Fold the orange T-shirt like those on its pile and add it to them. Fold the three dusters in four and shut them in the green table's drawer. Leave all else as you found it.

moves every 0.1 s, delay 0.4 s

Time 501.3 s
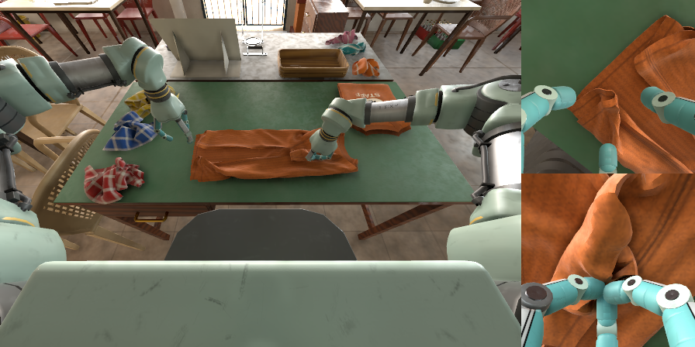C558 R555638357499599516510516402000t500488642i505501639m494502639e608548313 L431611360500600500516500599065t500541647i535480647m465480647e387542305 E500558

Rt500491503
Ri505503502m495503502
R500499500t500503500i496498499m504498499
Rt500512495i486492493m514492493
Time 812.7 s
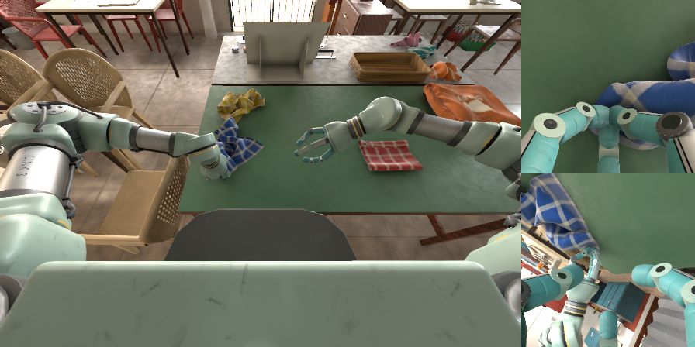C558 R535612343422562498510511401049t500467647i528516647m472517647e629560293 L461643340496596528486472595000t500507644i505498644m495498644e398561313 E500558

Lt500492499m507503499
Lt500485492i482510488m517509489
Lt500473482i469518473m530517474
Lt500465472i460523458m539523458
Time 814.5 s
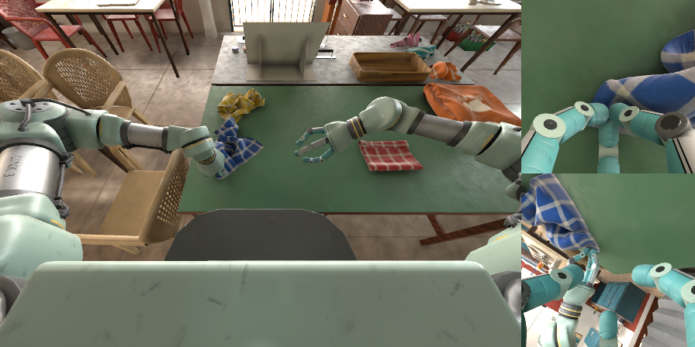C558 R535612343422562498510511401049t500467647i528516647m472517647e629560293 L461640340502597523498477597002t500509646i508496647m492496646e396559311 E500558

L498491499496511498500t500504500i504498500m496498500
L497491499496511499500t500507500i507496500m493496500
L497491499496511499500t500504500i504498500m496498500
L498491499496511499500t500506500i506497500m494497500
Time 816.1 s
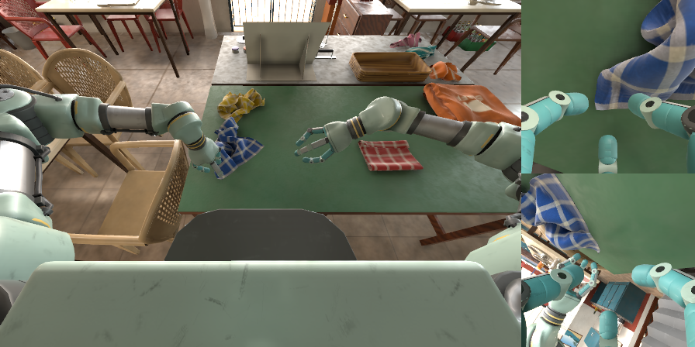C558 R535612343422562498510511401049t500467647i528516647m472517647e629560293 L459633339512599507533490594041t500529646i525486646m475485646e391551309 E500558

L500498501500503501500t500501500i501499500m499500500
L502498504500507502500t500503500i503498500m498499500
L504497508500512503500
L506497511501516504500t500504500i503498500m497498500
L507497512501519504500
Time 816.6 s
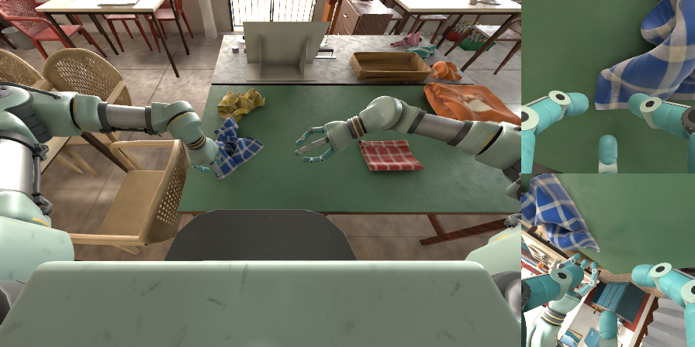C558 R535611343422562498510511401049t500467647i528516647m472517647e629560293 L459632339512599507533490594041t500529646i525486646m475485646e391550309 E500558

L507497512501520505500t500504500i503498500m496498500
L506498511501520505500
L506497510501520505500t500504500i504498500m496498500
L505498509501519505500
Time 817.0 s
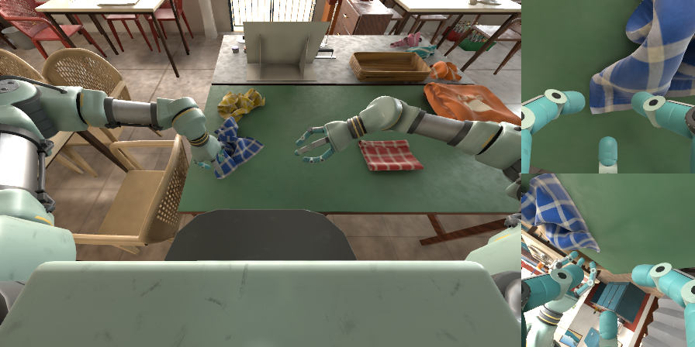C558 R535611343422562498510511401049t500467647i528516647m472517647e629560293 L460632342509599506545491589048t500532646i528484646m473484646e394549311 E500558

L505498508501520505500t500503500i503498500m497498500
L504499507501519505500
L504499506501518504500
L503504504500512503500
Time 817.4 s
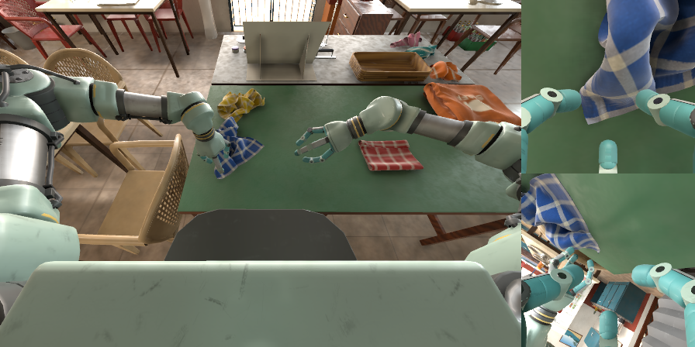C558 R535611343422562498510511401049t500467647i528516647m472517647e629560293 L462631346505600505565493576056t500537646i531482647m469482646e400546315 E500558

L503509504
L502517503
L502522503
L501523501
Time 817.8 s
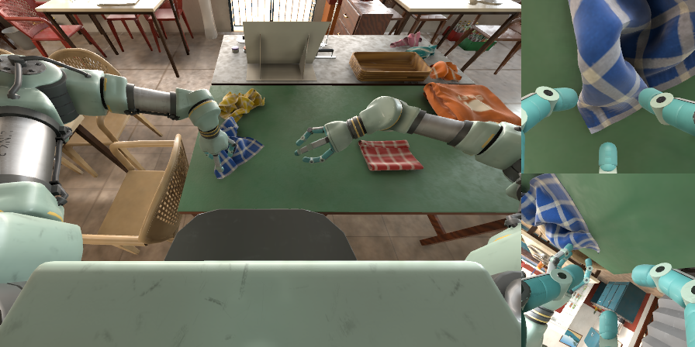C558 R535611343422562498510511401049t500467647i528516647m472517647e629560293 L464631348500600505580497561061t500539646i533481647m466480646e405544318 E500558

L500520500
L500512499
hold
hold
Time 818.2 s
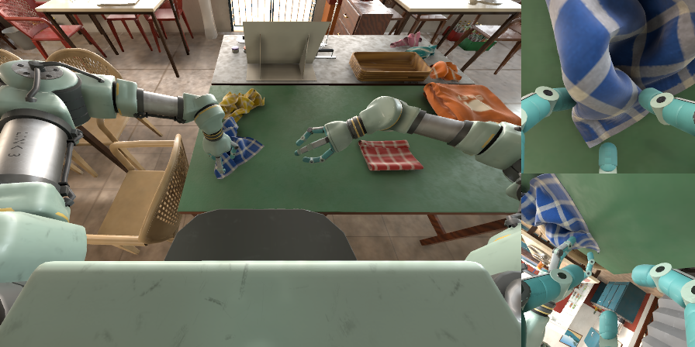C558 R535611343422562498510511401049t500467647i528516647m472517647e629560293 L465637350500600504582498558062t500539646i534480647m466480646e407547319 E500558

hold
Lt500498500i498501500m502501500
L499499499t500494499i492505498m508505498
Lt500498500i498501500m502501500
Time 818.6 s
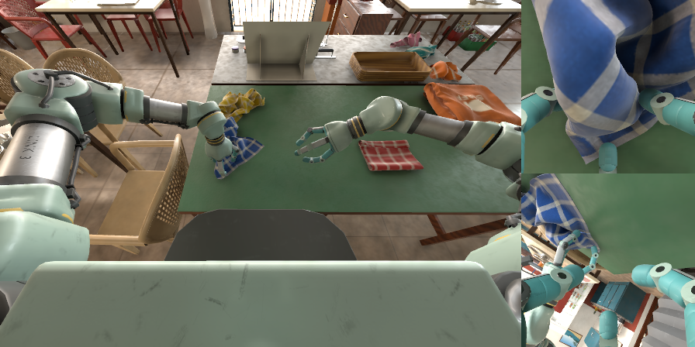C558 R535611342422562498510511401049t500467647i528516647m472517647e629560293 L465641350500600505581498558062t500539646i534480647m466480646e408550320 E500558

Lt500492498i490506497m510506497
Lt500499501i500500501m500500501
Lt500493499i491505498m509505498
Lt500484495i481511492m518511493
Lt500474489i469518483m530518483
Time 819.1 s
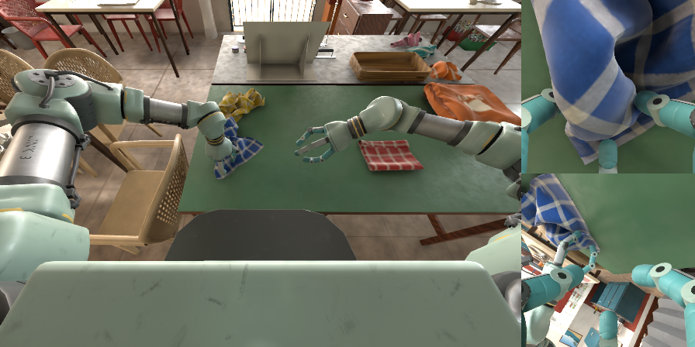C558 R535611342422562498510511401049t500467647i528516647m472517647e629560293 L465641350500600505581498558052t500535646i529483646m471483646e408550320 E500558

Lt500477489i473516484m527516484
Lt500488496i487508494m513508494
Lt500496501i493502500m507502500
Lt500500502i498499502m503499502
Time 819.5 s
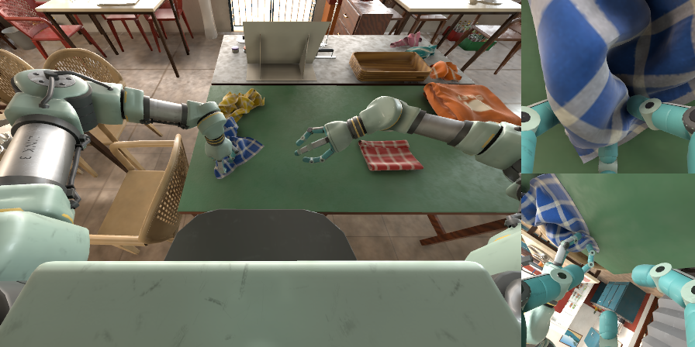C558 R535611342422562498510511401049t500467647i528516647m472517647e629560293 L465642350500600505581498558023t500523643i516491642m484491642e408550320 E500558

Lt500507504i507494505m493494505
Lt500512504i513490506m487490506
Lt500513504i514490506m486490506
Li510494504m490494504
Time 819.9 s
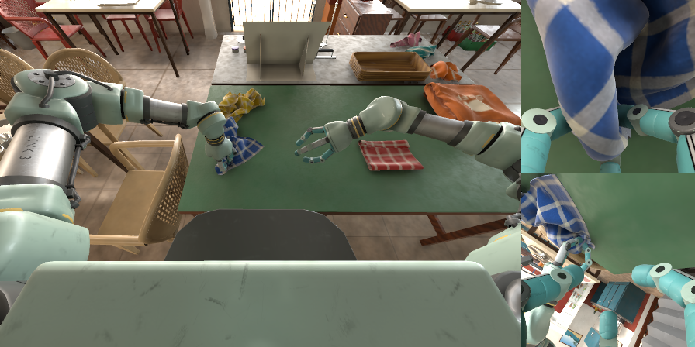C558 R535611343422562498510511401049t500467647i528516647m472517647e629560293 L465641350500600505581498558003t500512642i508498639m492498640e408550320 E500558

Lt500503501m496498501
hold
Lt500499500i499500500m501500500
Lt500491497i488507495m511506496
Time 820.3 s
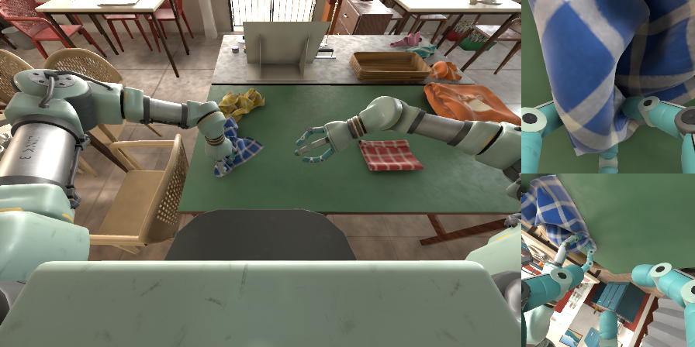C558 R535611343422562498510511401049t500467647i528516647m472517647e629560293 L465641350500600505581498558031t500524646i520488646m480488646e408550320 E500558

Lt500482493i477513488m522513489
Lt500476488i471517481m529517481
Lt500479489i476514483m524514482
Lt500487494i483508490m517508489
Lt500487493i481509488m519509488
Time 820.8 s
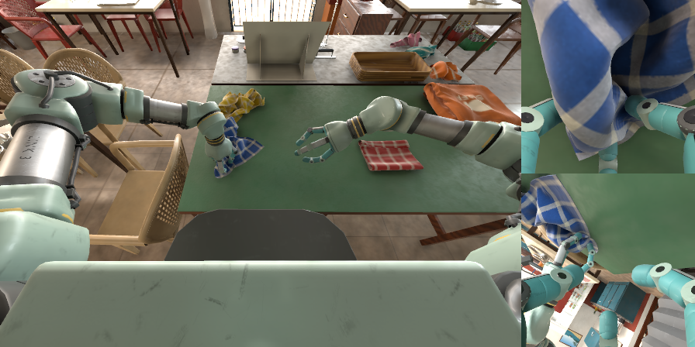C558 R535611342422562498510511401049t500467647i528516647m472517647e629560293 L465641350500600505581498558031t500524646i520488646m480488646e408550320 E500558

Lt500482490i477512483m524512483
Lt500481489i475513481m525513481
Lt500480487i474513479m526513479
Lt500479487i473514479
Li473514478m527514478
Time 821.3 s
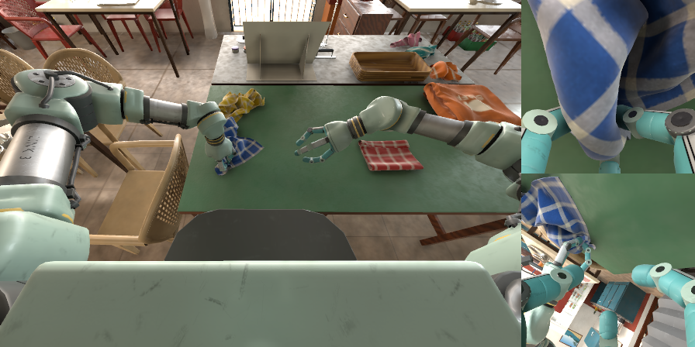C558 R535611342422562498510511401049t500467647i528516647m472517647e629560293 L465641350500600505581498558003t500511642i508497641m492497641e408550320 E500558

hold
Lt500479486
Li472514477m527514477
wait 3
L500491499500501500500
L501482499500502500500
L502468499499504500500
L503459499498505500500
L504452498498505500500
L505450498498505500500
L505449497498505500500
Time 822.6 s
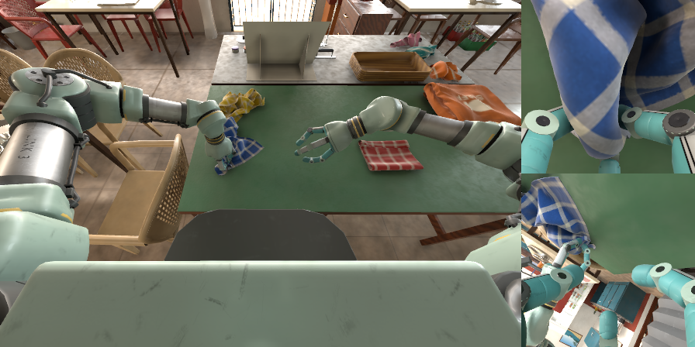C558 R535611342422562498510511401049t500467647i528516647m472517647e629560293 L465640350500600504582498557002t500510643i508497642m492497642e408549319 E500558

L506450497497506500500
L506450497498506500500
L507450497498507500500
L507450496499508500500
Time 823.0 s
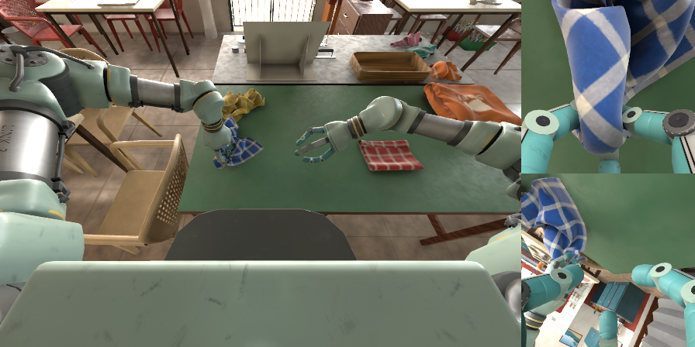C558 R535611342422562498510511401049t500467647i528516647m472517647e629560293 L466626350500600503585499553002t500510643i508497642m492497642e408540319 E500558

L507450494499509500500
L507450493500510500500
L507450493500510500500
L508450492500510500500
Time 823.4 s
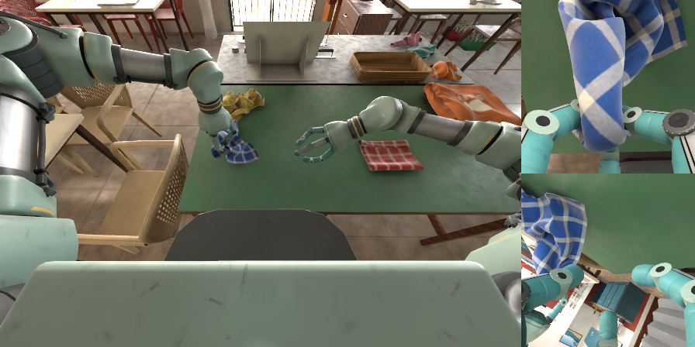C558 R535611342422562498510511401049t500467647i528516647m472517647e629560293 L468610349500600500588500547002t500510643i508497642m492497642e408530318 E500558

L509450492500510500500
L509450491500510500500
L509451490500510500500
L510451489500510500500
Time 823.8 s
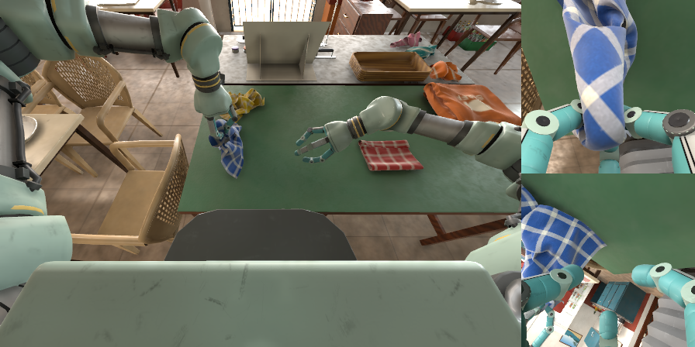C558 R535611342422562498510511401049t500467647i528516647m472517647e629560293 L471594348500600500593500537002t500510643i508497642m492497642e410520315 E500558

L510451489500510500500
L510451488500510500500
L510452487500510500500
L509459488500509500500
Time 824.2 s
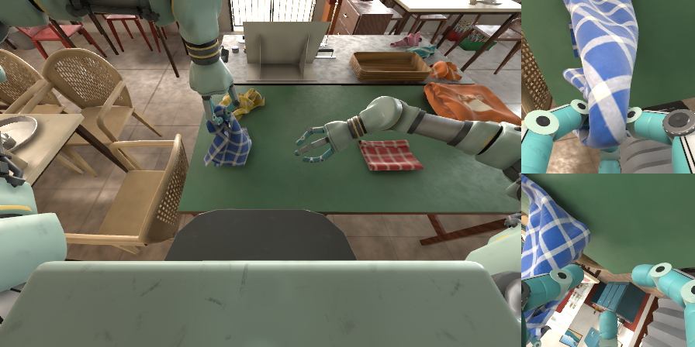C558 R535611343422562498510511401049t500467647i528516647m472517647e629560293 L474578345500600500596500527002t500510643i508497642m492497642e412510312 E500558

L507468490499507500500
L504480494
hold
hold
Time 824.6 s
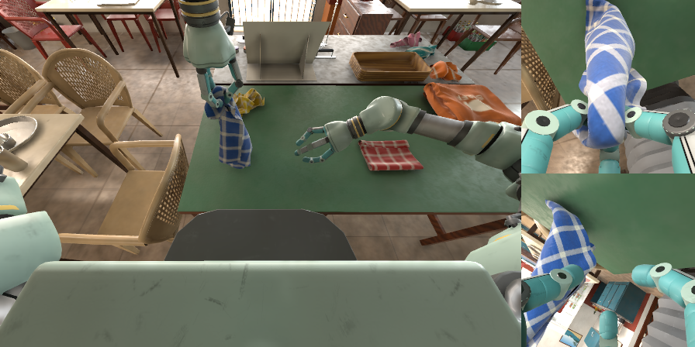C558 R535611343422562498510511401049t500467647i528516647m472517647e629560293 L478562342500600500599500516002t500510643i508497642m492497642e415501308 E500558

hold
hold
hold
hold
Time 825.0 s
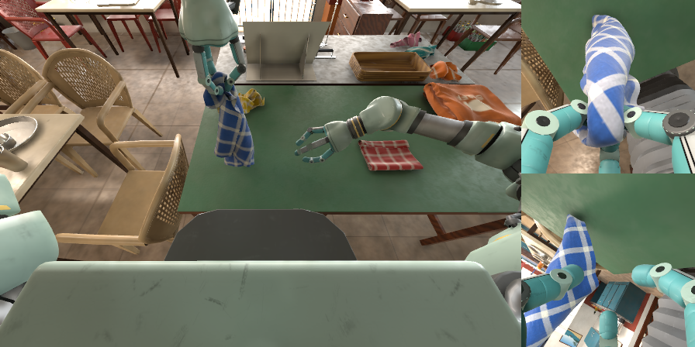C558 R535611343422562498510511401049t500467647i528516647m472517647e628560293 L480554340500600499600500509002t500510643i508497641m492497642e418496306 E500558

hold
hold
hold
hold
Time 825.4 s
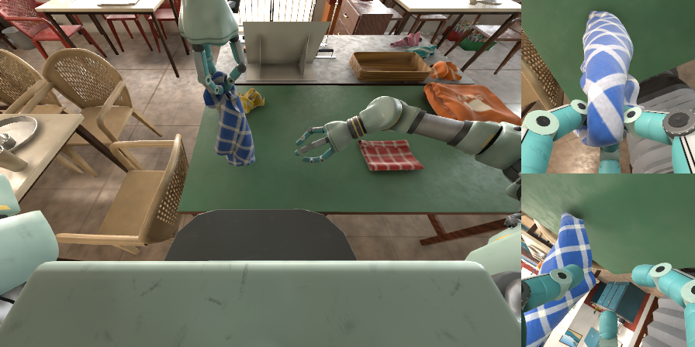C558 R535611343422562498510511401049t500467647i528516647m472517647e629560293 L480554340500600499600500509002t500510643i508497641m492497642e418496306 E500558

hold
hold
hold
hold
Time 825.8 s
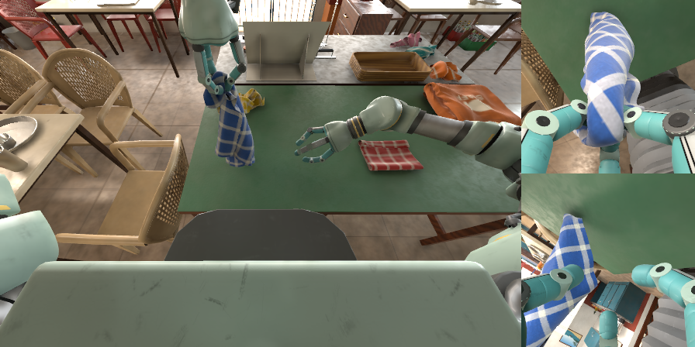C558 R535611343422562498510511401049t500467647i528516647m472517647e628560293 L480554340500600499600500509002t500510643i508497641m492497642e418496306 E500558

hold
hold
hold
hold
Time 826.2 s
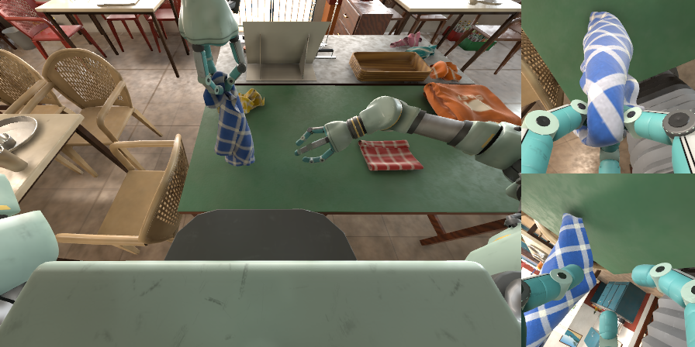C558 R535611343422562498510511401049t500467647i528516647m472517647e628560293 L480554340500600499600500509002t500510643i508497641m492497642e418496306 E500558

hold
hold
hold
hold
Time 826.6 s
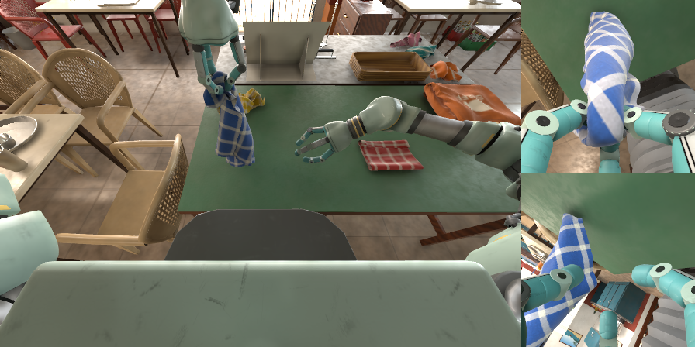C558 R535611343422562498510511401049t500467647i528516647m472517647e628560293 L480554340500600499600500509002t500510643i508497641m492497642e418496306 E500558

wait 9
R499498499501500500500 L499498499501497500500
R498498499502499501500 L499498499501493500500
R498497499504498501500 L499498499501488500500e502498500
R497497499505497502500 L499499498500483500500
